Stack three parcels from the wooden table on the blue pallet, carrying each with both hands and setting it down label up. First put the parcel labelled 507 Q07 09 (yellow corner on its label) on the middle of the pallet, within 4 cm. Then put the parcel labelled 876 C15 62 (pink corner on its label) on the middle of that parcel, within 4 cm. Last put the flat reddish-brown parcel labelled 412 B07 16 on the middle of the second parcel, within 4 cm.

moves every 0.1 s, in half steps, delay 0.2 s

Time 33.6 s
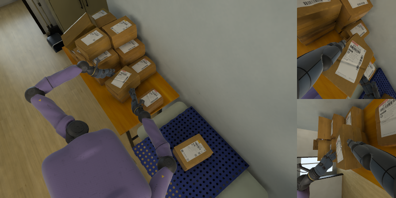C560 R454746401412476540519560578026t552588563i526629585m507629585e514739295 L438745429584538461501428431026t551412563i526370585m507370585e344710377

L533498468
Ri500501499m500501499 L532498466
R494494496 L532498466
R490492496i500501499m500499501 L533498468i500506508m500506508
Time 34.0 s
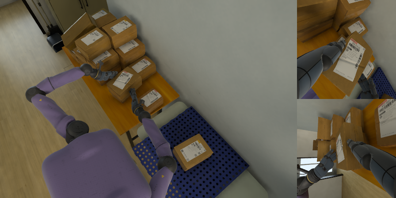C560 R455747401412476541520560577026t552588563i526630584m507630584e515739295 L443746424584540463503429430030t551412563i526366579m507366579e345710378

R490484496 L529492471i500507510m500507510
R490472494 L525482475i500509512m500509512
R486466491i500496505m500495507 L521476479
R483464489m500494508 L517474479i500509512m500509512
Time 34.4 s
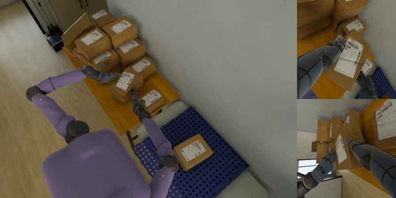C560 R457746402413478544523561576031t551588563i526635577m507635577e516735295 L447745420584541464505429429032t551412563i526364575m507364576e346709379

R479470489i500494509m500493509 L513480481i500511514m500511514
Ri500492511 Li500512515m500512515
Ri500490512m500493510 Li500513515m500513515
Ri500489513m500492511 L513498485i500511513m500511513
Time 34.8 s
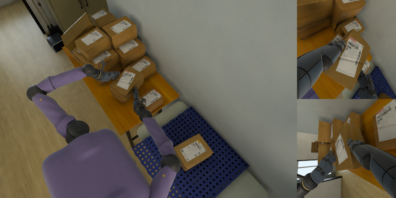C560 R458742401413478545524561575032t551588563i526636576m507636576e518730295 L448741420584541465505429430031t551412563i526366578m507366578e346709379

Ri500488514m500491511 Li500512514m500512514
Ri500488514m500490512 Li500512513m500512513
Ri500488514 Li500513514m500513514
Ri500488514m500490511 Li500513515m500513515
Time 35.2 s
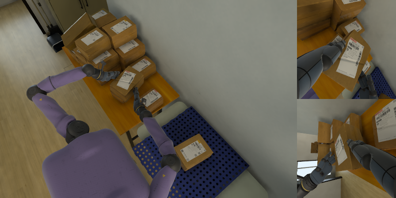C560 R459742401413479545524562575030t551588563i526633579m507633579e518729295 L448741420584541465505429429030t551412563i526367580m507367580e346709379

Ri500487514m500490512 Li500513514m500513514
Ri500487514m500490511 Li500514515m500514515
Rm500489512 Li500515516m500515516
R468482491i500489512m500489512 Li500516516m500516516
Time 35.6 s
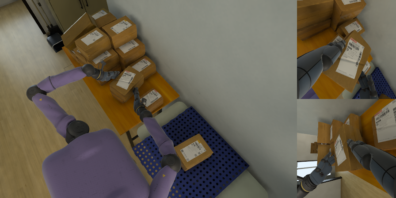C560 R459742401414479546525562575027t551588563i526631583m507631583e519729295 L448741420584542466506430429029t551412563i526367581m507367581e346709379

R471482487i500489512m500489512 L521498475i500516517m500516517
R477482479508488504500i500489511m500489511 L528498467i500517517m500517517
R486480465508490504500 L542496452
R494478452506492502500i500490510m500490510 L551496438i500515515m500515515
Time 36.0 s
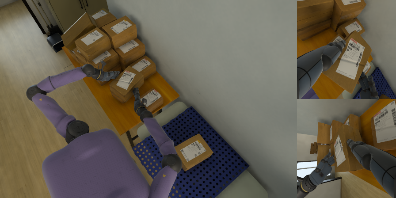C560 R460742401414479546525562574026t551588563i526629585m507629585e519728294 L448740420584542466506430429028t551412563i526368582m507368582e346709379

R501478442506494502500 L563494425494512492500i500515515m500515515
R505478434506494502500 L568494419i500516515m500515514
R511478431504494502500i500492508m500492508 L572494415i500515514
R513478431504494502500 L572494415492512494500
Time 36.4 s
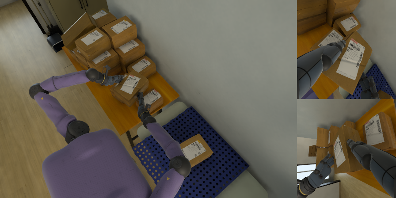C560 R468741390416482551531562572025t551588563i526628586m507628586e527716289 L456740410584542465505430429027t551412563i526370584m507370584e348710382

R515480433506496502500i500492508m500492508 L576494414492514494500i500515514m500515513
R521484437506498500500 L580494414494514492500i500515513m500515513
R525484441504498500500i500492508m500492508 L584494414494516492500e599566565
R529484441504500500500i500492508m500492508 L588496414494516492500
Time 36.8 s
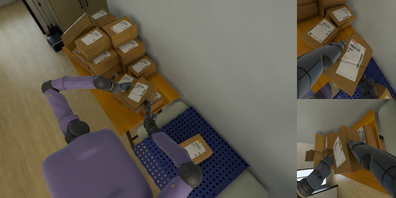C560 R478740376420487558538563567025t551588563i526629585m507629585e534700278 L469739395582543463504430429025t551412563i526371586m507371586e358716392

R533486442504502500500 L590496414494516492500
R535488444504504500500 L590498416492518492500
R536488446504504500500 L588496416492518492500
R538488446504502500500i500490511m500490511 L588496416494518492500
